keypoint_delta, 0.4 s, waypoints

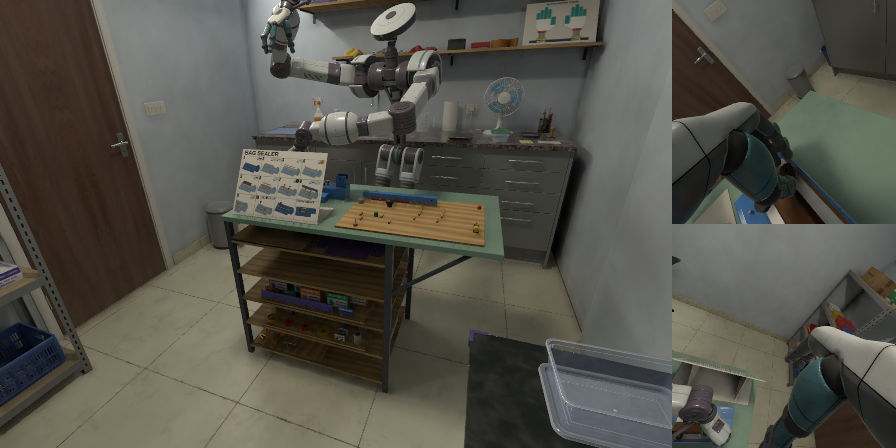R -244 -99 1715, 0 100 0, -63 0 -78, 119, tips 21 -14 152, 30 130 154, 6 130 155. L -220 478 1700, 2 100 -1, 75 -2 -66, 25, tips 22 -36 153, 34 -81 155, 9 -81 155. Base. Camera 1395, -2 41 91, 100 4 0

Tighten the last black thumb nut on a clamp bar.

R500500500t500500500 L501500501505501523493500477t500500500i500501500m500500500 B500500500
